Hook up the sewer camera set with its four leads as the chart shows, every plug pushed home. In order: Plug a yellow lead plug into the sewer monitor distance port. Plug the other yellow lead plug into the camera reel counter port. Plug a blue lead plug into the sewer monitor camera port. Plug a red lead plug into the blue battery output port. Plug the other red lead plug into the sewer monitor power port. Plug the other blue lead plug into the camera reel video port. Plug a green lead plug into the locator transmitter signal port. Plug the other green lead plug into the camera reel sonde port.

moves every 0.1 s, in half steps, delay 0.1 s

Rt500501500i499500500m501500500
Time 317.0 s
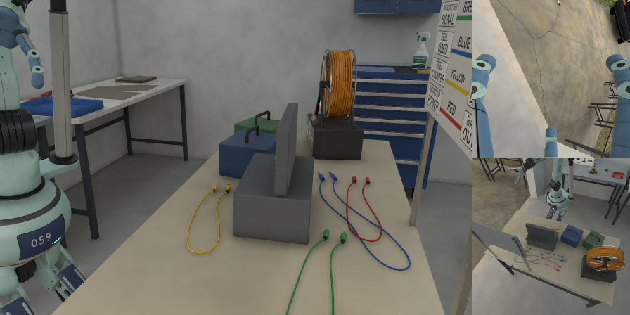C520 R403518392507558418411467469142t500418647i571541647m429541647e340479507

R514504488504502502500t500512500i490494500m510494500
R535512469507504503500
R558524451514506504500t500511499i491495499m509495499
R572534444517508505500t500507499i491495499m509495499
R578542444517508505500t500506500i490495500m510495500
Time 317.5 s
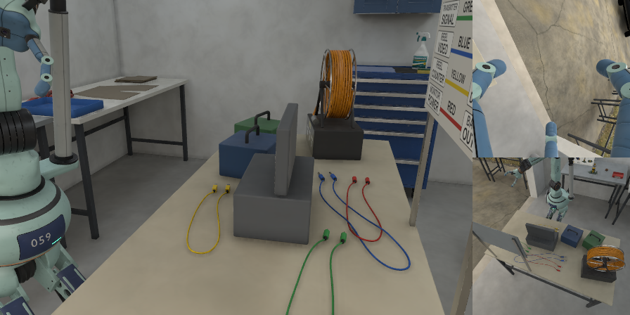C520 R412521384502564423411467470122t500431647i560534647m440534647e348478498

R581548448516506503500t500505500i490494500m510494500
R581552454520504500500t500506500i489494500m511494500
R582556461521500496500t500507500i490494500m510494500
R580560475521498492500t500508500i490494500m510494500
R576566491523494488500t500508500i490494500m510494500
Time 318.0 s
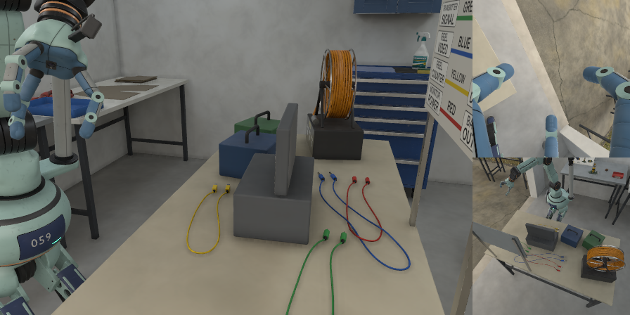C520 R434536373498578437410472468092t500441646i544526647m456526647e371483475

R570570508523490482500t500508500i490494500m510494500
R563574525525488478500t500509500i490494500m510494500
R555574539525486476500t500510500i490494500m510494500
R551572548526486474500t500512500i490494500m511494500
R546570555526486474500t500512500i489494500m511494500
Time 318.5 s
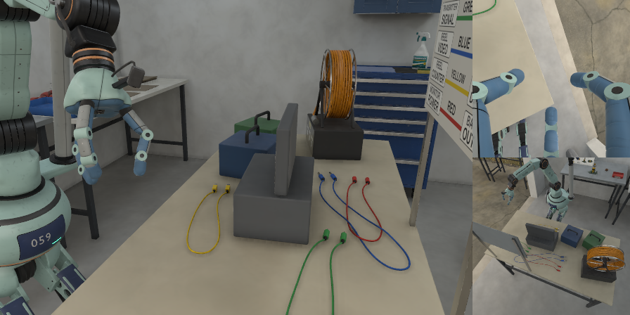C520 R452556379518589457410497456060t500455647i530517647m470517647e379489466

R542570559526486474500t500512500i495497500m505497500
R541572563527488477500t500512500i495497500m504497500
R540574565528488479500t500511500
R537572566529488482500t500507497i487493495m513493495
R535574567530488485500t500504500i499500500m501500500
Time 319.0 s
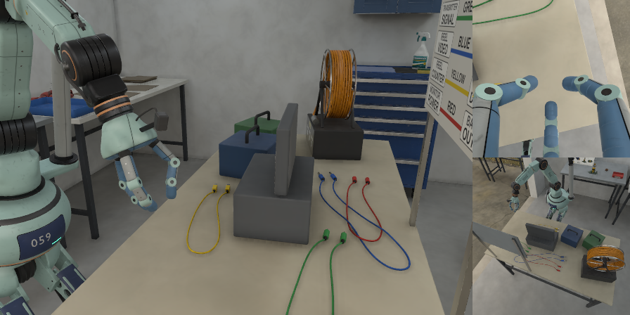C520 R465576396539591483418526449034t500473647i521512647m479512647e381490465

R534574569530488487500t500509497i489494495m511494495
R532576568529490488500t500516494i483490490m517490490
R530574567531490489500t500499501i505502502m496502502
R529574569530488491500
R526570566527490492500
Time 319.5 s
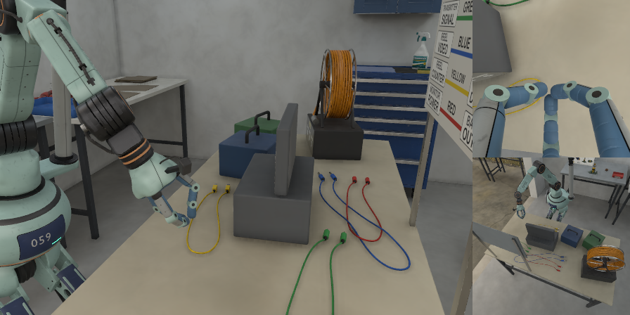C520 R474597415549586513427548452012t500483644i511506643m489506643e388496459

R522564560524492491500i506504502
R516552548520492493500
R514542539516494494500
R509528525510496496500m499501500
R502512510
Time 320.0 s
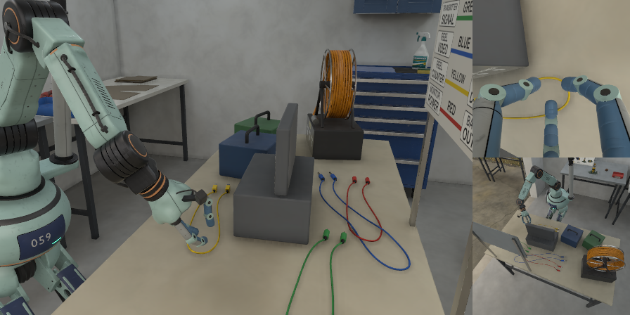C520 R480611430552579532433561457031t500476646i520512647m480511647e397504454

hold
hold
R502502501
R510512507
R519524510
R520528509
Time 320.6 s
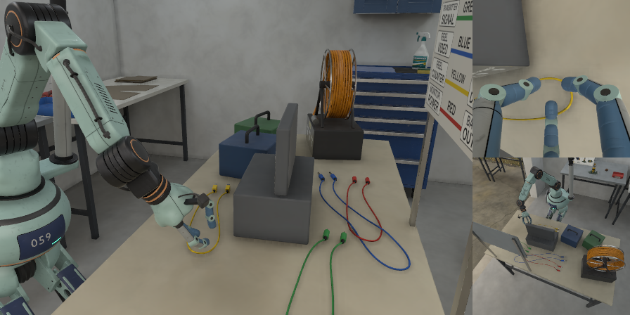C520 R481613431552579533433562458032t500476646i521512647m479512647e398506453

R515526506
R511524505
R507522503
R504518502
R502516501
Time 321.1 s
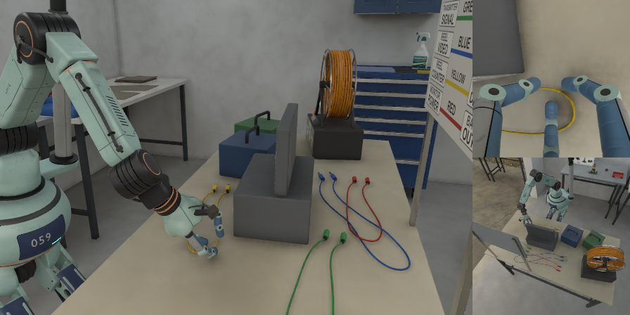C520 R485620433552579533433561458032t500476646i520512647m479512647e403511452

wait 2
Ri501503501m499504501
Ri501504501m499505501
Rt500505500i497501501m503502501
R502508501m503501501
R502510501i497500501m503501501
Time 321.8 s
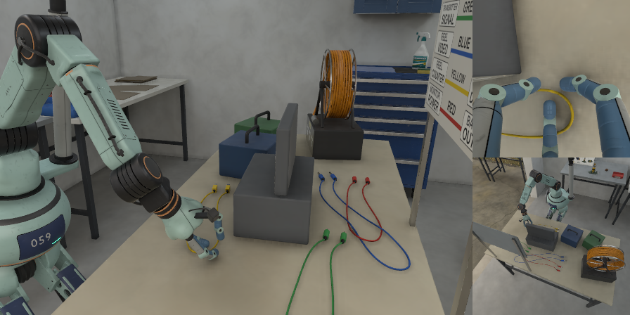C520 R485621433552579533433561458028t500477646i520509646m480509645e403511452

Rt500505500i497500501m503501501
R501508503t500505500i497501501m503501501
R501508503i497501501m503502501
R498508499t500505500i497501501m503502501
R488506497t500505500i497501501m503502501
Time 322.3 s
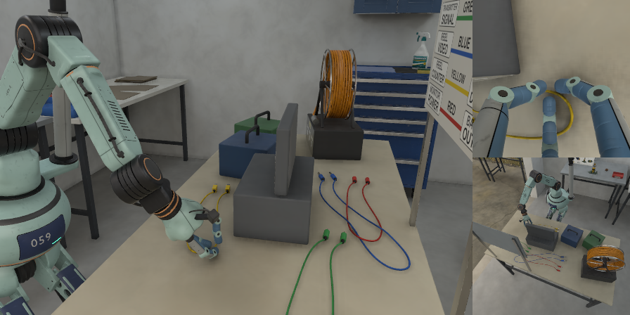C520 R485622433552579533434562458014t500485646i514505645m486505645e403512451

R475506493t500505500i497502501m503502502
R455504487t500505500i497502502m502502502
R442504484t500505500i497502502m502502502
R428504480t500505500i497502502m503501502
R421504475t500506499i496501501
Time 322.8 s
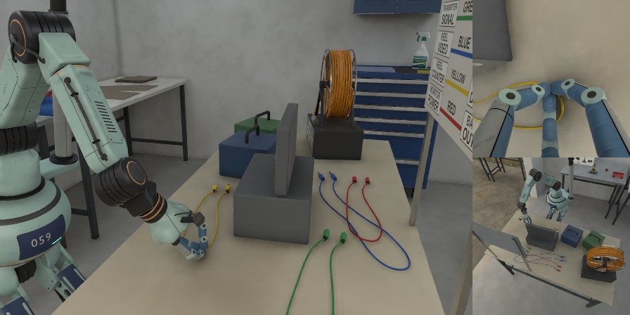C520 R476622430552579533434562458002t500491647i509502646m491502645e400509450

R416504468t500507499i495501501m504501501
R412504462t500508498i494500500m505500500
R414506457i493500500m506500500
R419506450i492499499m506499500
R425506442t500507497i494501499
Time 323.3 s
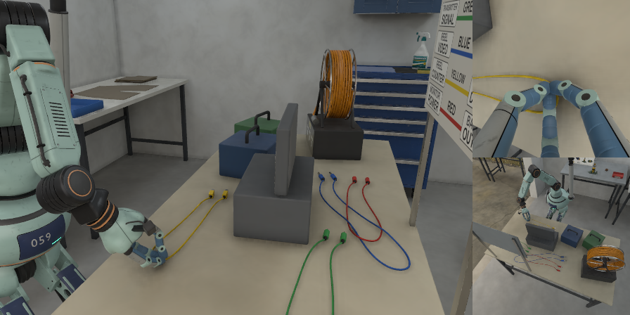C520 R454622421553578533434562458000t500491650i507500648m493501647e390505446

R431508433t500512495i491499496m508499496
R439508424t500517492i486496492m513496492
R446506418t500521489i481494488m518494488
R453506417m517494489
R458506415i482493489
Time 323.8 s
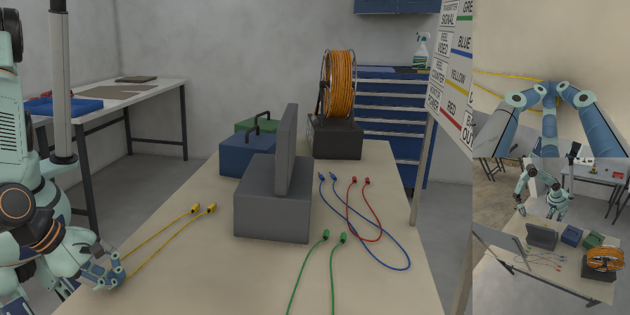C520 R437622402553578533434562458000t500491650i506500648m494500647e383508436

R462506416
R468506423
R475506437
R482506451
R490506472
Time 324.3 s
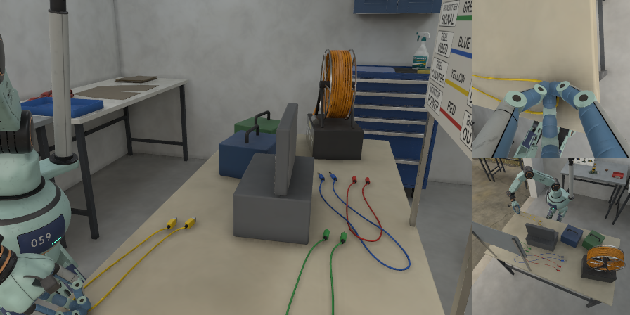C520 R427622381552578533434562458000t500492650i505500648m494500647e377518424

hold
hold
hold
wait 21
R498498499
R498490499t500514492i488496492m511496493
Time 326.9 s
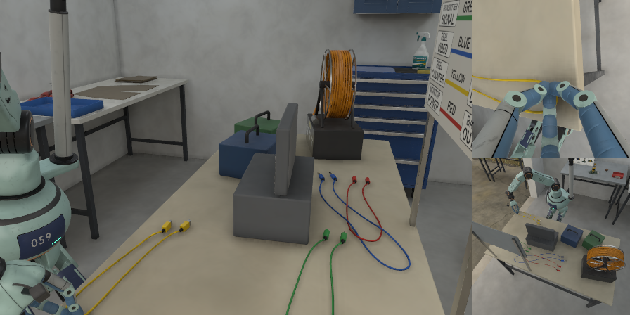C520 R427622379553578533434562458000t500491650i505500647m494500647e377519424

R500478500t500499496i501503497m498503498
R500468500t500483499i513509498m487509499
R500460500t500484498i514510499m486509500
R500456500
R500470500i507504501
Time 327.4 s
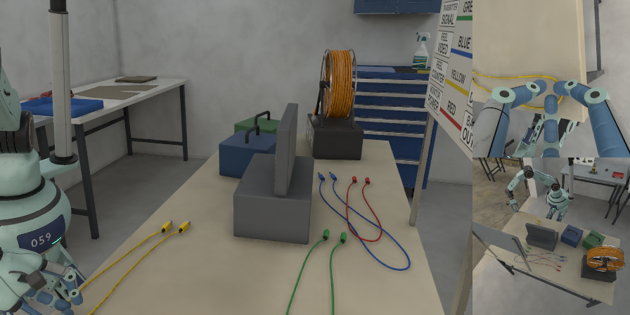C520 R426615378552579533433562458018t500481648i514508646m486508646e376515426

Rm497502500
hold
hold
R500500500
R500492500e500492500
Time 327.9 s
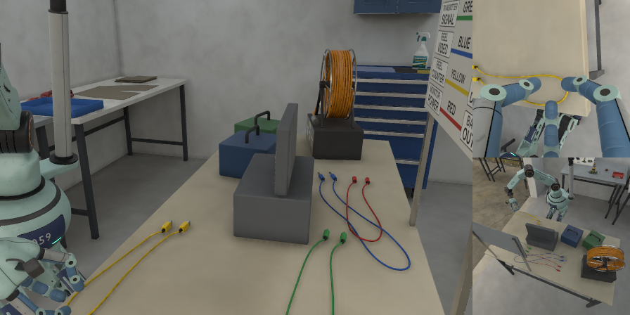C520 R426612378552579533434562458031t500476647i520512647m479512647e376513428

R502478501e500478500
R503464499e500464500
R501452498e499454502
R501446498e499450502
R502448501e499452502
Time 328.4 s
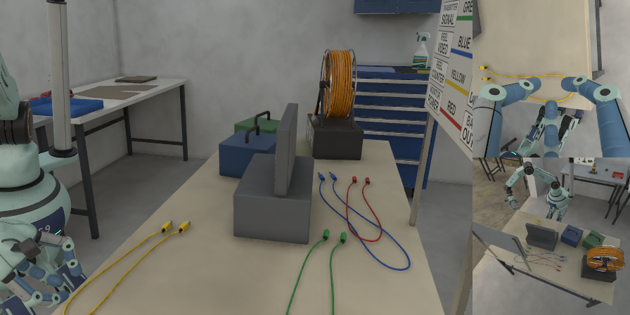C520 R427602378552579533434562458031t500476647i520512647m479512647e375506428

R502456501e500456500
R501462498e500458496
R501458498e500454496
R501460498e500452496
R500464500e501452494
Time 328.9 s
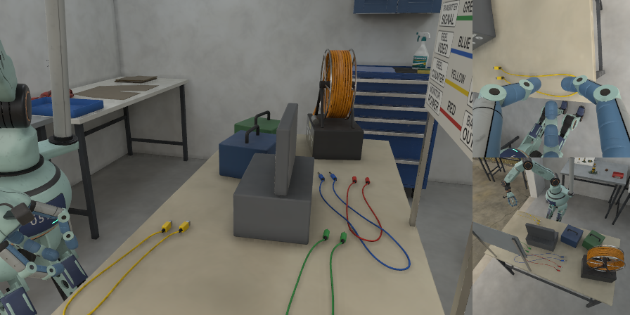C520 R427589378552579533434562458031t500476647i520512647m479512647e375493428

R497470501e502452490
R497484501e501464487
R497500501
hold
hold
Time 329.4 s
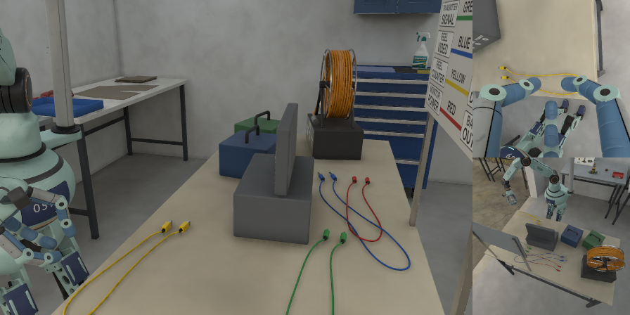C520 R427585378552579533433562458031t500476647i520512647m479512647e376483425

hold
hold
B502501501
B510503507
B523507516
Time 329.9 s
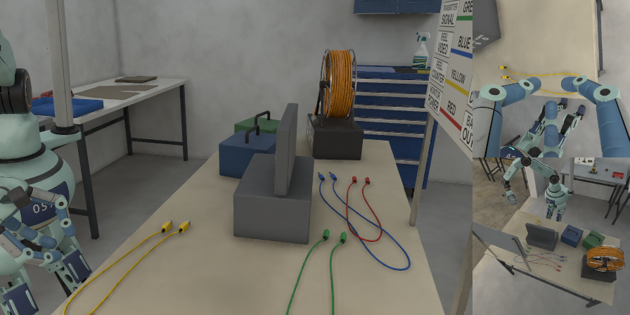C520 R427585379552579533434562458031t500476647i520512647m479512647e376483425

B536512524
B547516531
R506502501 B554518536
B556519539
B556519538
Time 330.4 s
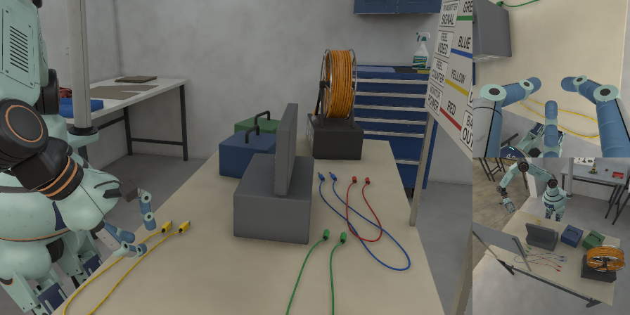C520 R463585383548579539439562451031t500476647i520512647m479512647e403483424

B551517535
B544515530
B535512524
B523508516
B510503507
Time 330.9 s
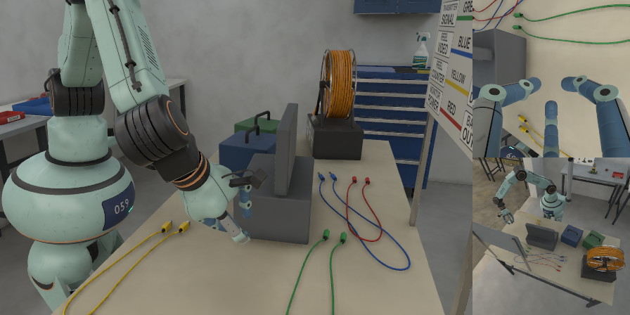C520 R501585393543579544445561444031t500476647i520512647m479512647e439483427

hold
hold
hold
hold
hold
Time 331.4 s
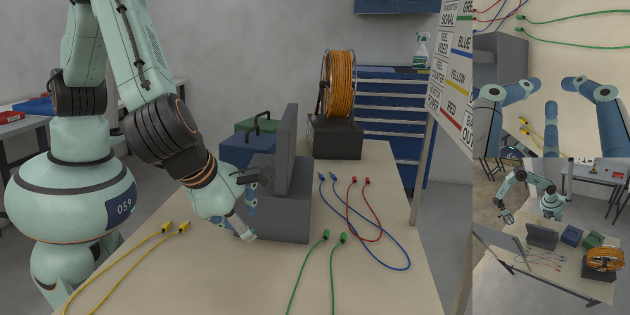C520 R502585393543579544445562444031t500476647i520512647m479512647e442483427

hold
hold
R523502518502498505500t500505500i495497500m504497500
R547504537505496509500
R564506553506494511500t500505500m504497500
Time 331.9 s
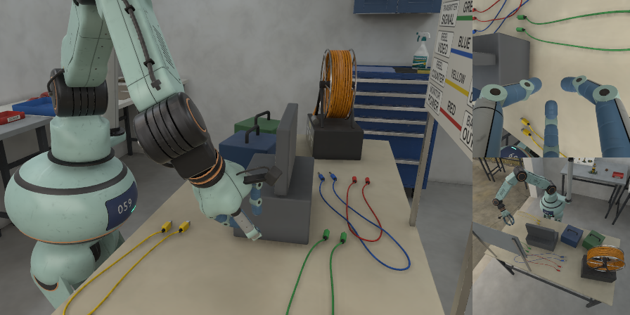C520 R505585396541579546444561444027t500479647i519511647m481511647e443483428

R572506561507494514500t500505500i495497500m505498500
R577506565506494516500t500504500m505498500
R576506567506494516500t500507497i490494495m510495495
R575506569507494514500t500501500i499499500m502499500
R574508571507494514500
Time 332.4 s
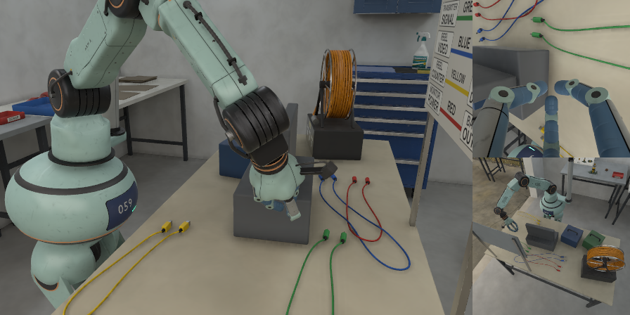C520 R525587414526581552439556444008t500487645i510506645m489506645e456489434

R573504573507496514500
R572504576504496515500
R568502579504496515500
R564502584505496513500
R555502584505496513500
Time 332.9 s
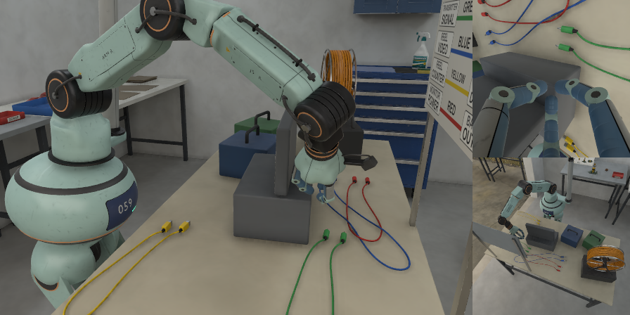C520 R544588435511581557434549443013t500485646i513507647m488507647e470498441

R549504588503496512500
R546508591502498512500
R545510593502498512500
R541514592502498512500
R538520594502498510500
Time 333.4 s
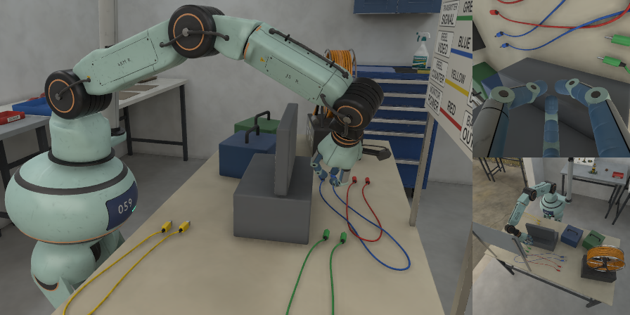C520 R557590460499581559430542442013t500485646i513507647m488507647e481507452

R534524595502500510500
R530528593501500509500
R527530594501500509500
R524528593501500509500
R516526585501500507500
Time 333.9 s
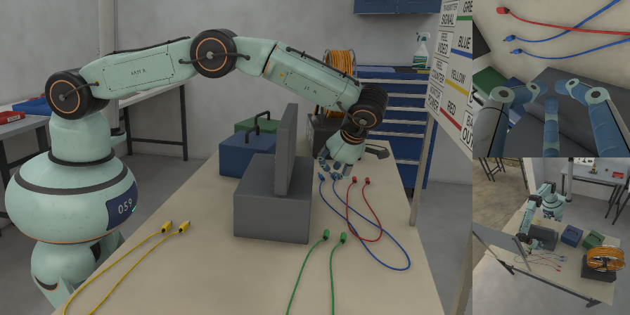C520 R565597486491580559427535441013t500485646i513507647m488507647e489519465

R510524574501500507500
R505518559501498507500
R501516548502498505500
R502508527
hold
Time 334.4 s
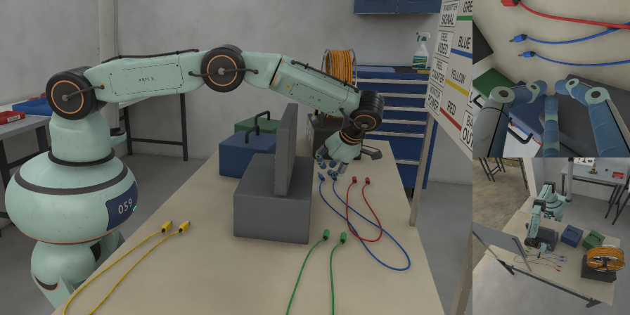C520 R566603504485579560426531441013t500485646i513507647m488507647e493528475

hold
hold
R496506500
R491512501
R490512502
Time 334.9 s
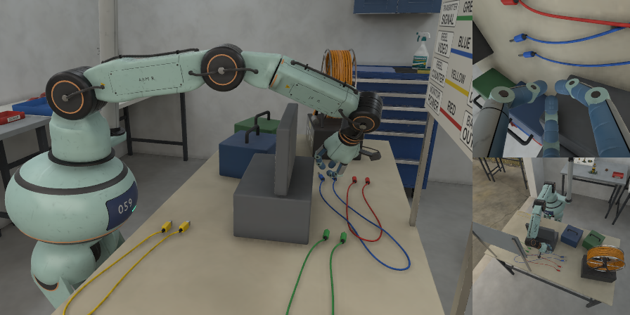C520 R566603504485579560426531441013t500485646i513507647m488507647e493527475

R490512502
R487510505499498502500
R482508507498496499500
R478508510498494499500m497506502
R476508511500494500500m493509504
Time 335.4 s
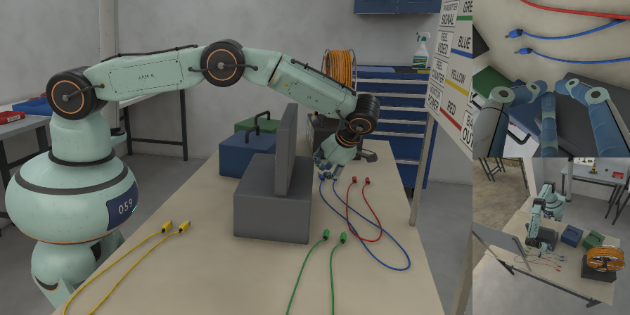C520 R563604504484579559427530439007t500485646i513507647m494499643e492525475

R475510513501494498500m488513506
R472510514499494497500m484516508
R468510514499494497500m481519509
R465510516500494496500m478521509
R466510514500496496500t500503499m475523509
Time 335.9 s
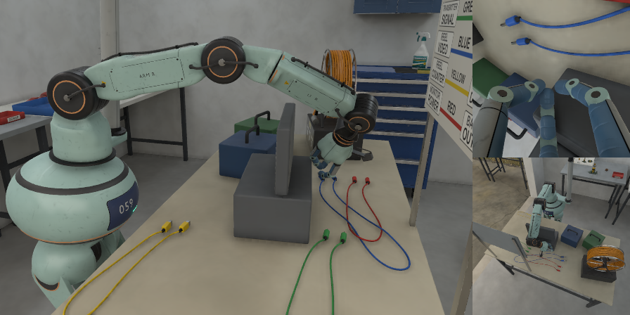C520 R560604505478578558430529435009t500482647i513507647m498494641e492523476

R465510511500496496500m473525509
R466510509501494494500m471528510
R466508509501494494500m470531510
R466508509501494494500m470533509
R464508508500494496500m470535509
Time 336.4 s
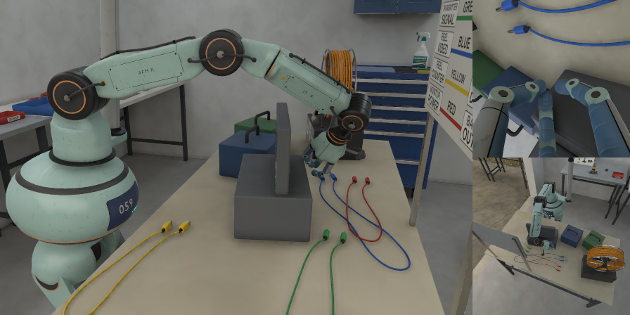C520 R555604508476578557433529432010t500484647i513507647m493495642e491519477

R464508508500494496500m470536508
R465508505501494494500m472537507
R471506501m474536505
Rm477536505
R482506497m479535503
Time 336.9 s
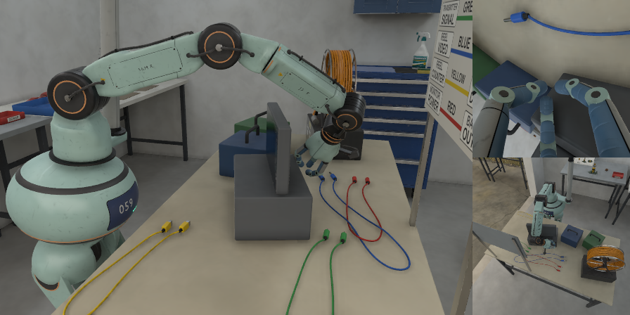C520 R551605510473579556435528429015t500485647i513507647m482504647e490515479

R482504497502496494500m483533502
R484504496m486532501
Rm489531501
R485504494m491529501
R489504495t500493500i506504500m486532499
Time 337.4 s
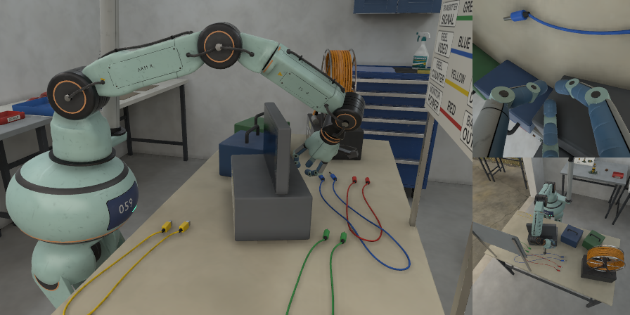C520 R551605510473579556436528429019t500485647i513507647m479510649e490515479

R513498501t500491500i508505500m484533497
R536488502
R540468473502498490500m486521497
R530454439501496487500m492507498
R512456411500496485500m505486501
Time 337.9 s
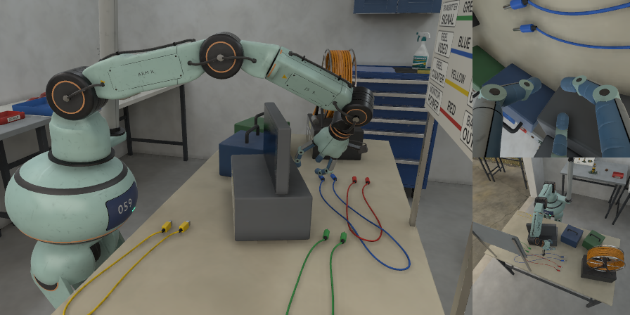C520 R558600506476580555438531428051t500476647i520511647m466541646e491521479

R494468402501494483500m513475501
R484472400501494483500m513475500
R481476396498494484500m510484499
R479478396498492484500m505492499
R478482395500490485500
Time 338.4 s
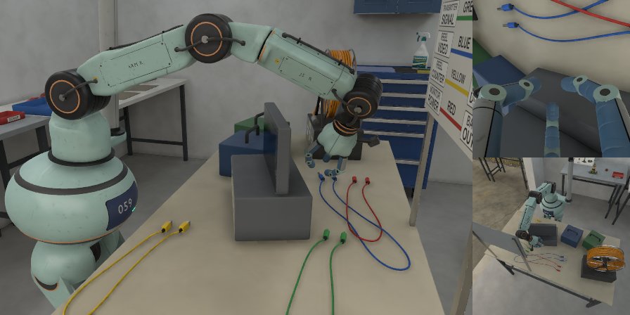C520 R556592479485583554447540425033t500476647i521512647m478515647e486511466

R475484396500490485500
R474486398500490485500
R470490396502488486500
R465494398502486486500
R455504407504482486500
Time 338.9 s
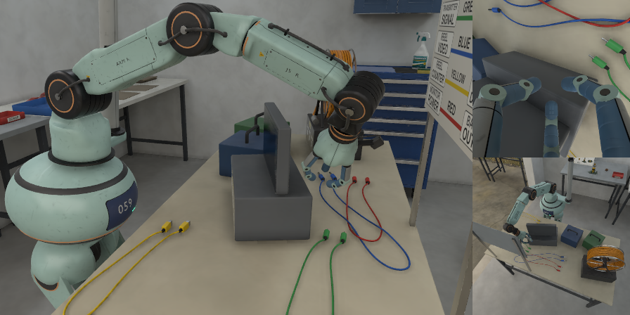C520 R549588450492583555462548421032t500476646i521512647m479512647e480506452

R444516413505480487500
R436528421507480490500
R428536428507478490500
R423542435507478488500
R423544441507478488500
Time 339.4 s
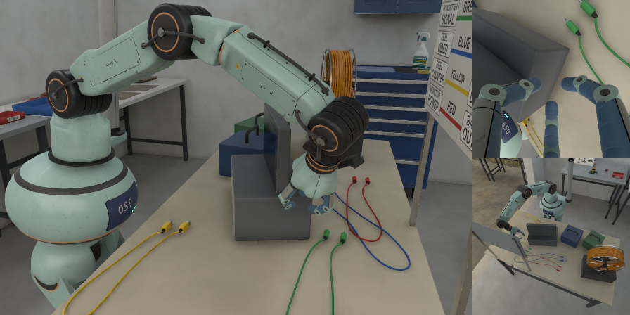C520 R532594428492581558484557419032t500476646i521512647m479512647e473507439

R420546444507476488500
R421546447507476488500
R422546449505476487500
R431540458505478489500
R459524474502486494500
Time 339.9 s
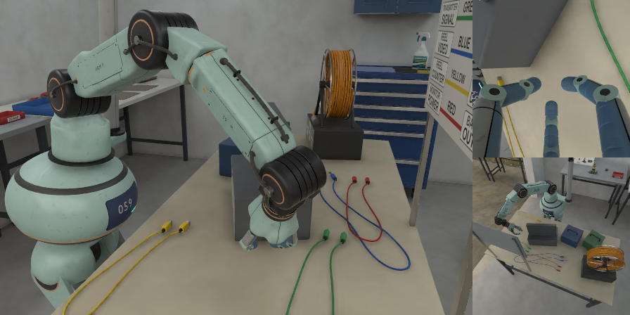C520 R510606413489578562509563423032t500476646i521512647m479512647e466510427

R486508492
hold
R502500501500500500500
R500502500
hold
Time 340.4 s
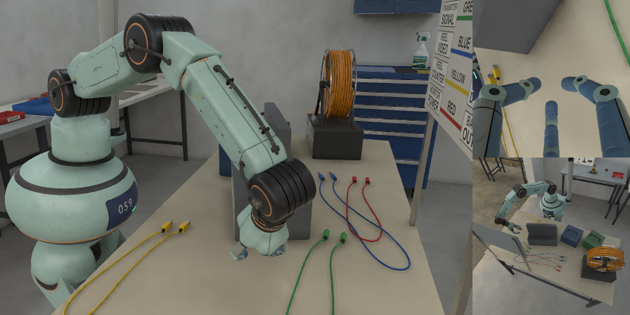C520 R507608411488577562513563424032t500476646i521512647m479512647e465512425

B499500500
B493503500
B483508500
B472514499
B461519499
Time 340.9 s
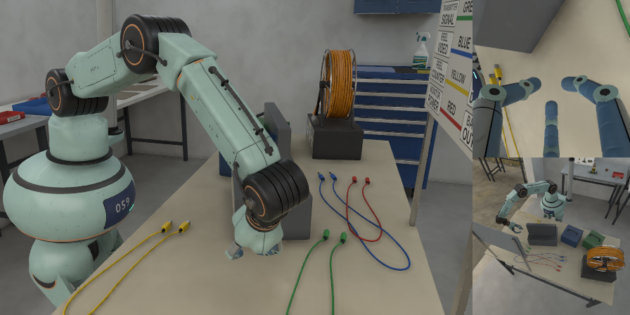C520 R503609414487577562513564424032t500476646i521512647m479512647e462512427

R497496503 B452524499
B447526500
B445527500
B445527499
B448526499
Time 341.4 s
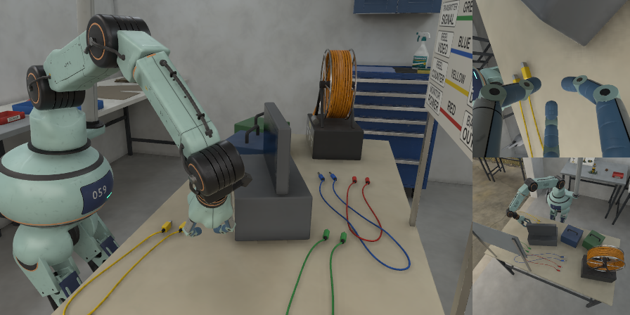C520 R480608435488577562513563424032t500476646i521512647m479512647e440512447

B453523499
B460520499
B470515500
B482509500
B493503500
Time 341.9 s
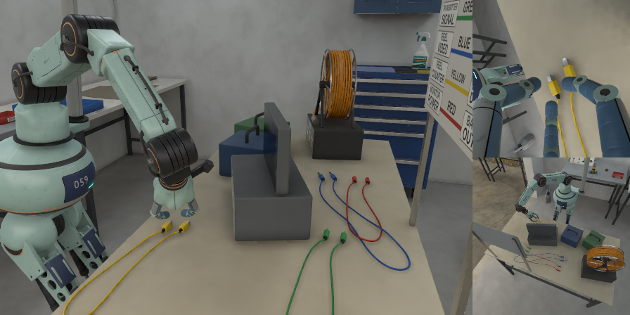C520 R461608452488577562513563424032t500476646i521512647m479512647e420512464

hold
hold
hold
hold
hold
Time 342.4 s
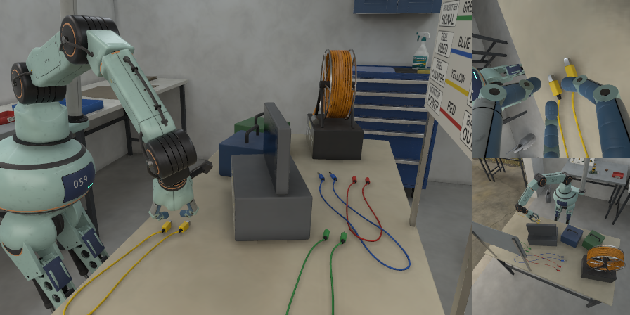C520 R461608452488577562513563424032t500476646i521512647m479512647e419512466

hold
hold
R510508498
R522516494
R527520494499498497500
R524518495
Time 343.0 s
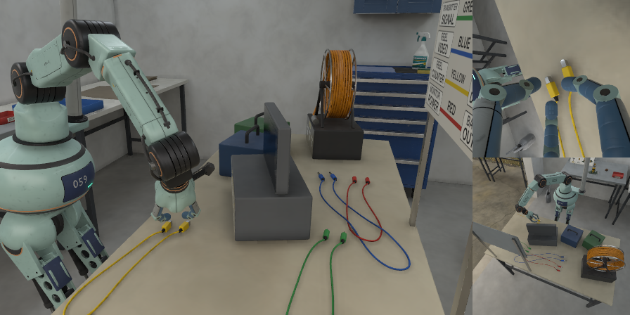C520 R463610451488577562513563424032t500476646i521512647m479512647e420515465

R513510495
R503504497
R500500500
hold
R498500504
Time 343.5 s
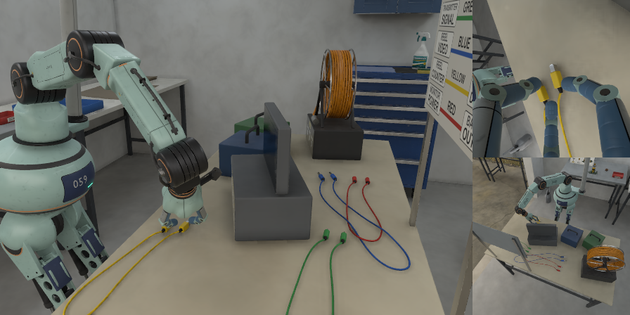C520 R466612450488578562514563424032t500476646i521512647m479512647e421519465

R497506518500496500500
R494510530501494498500
R495514526
R496520514500498500500
R498524504
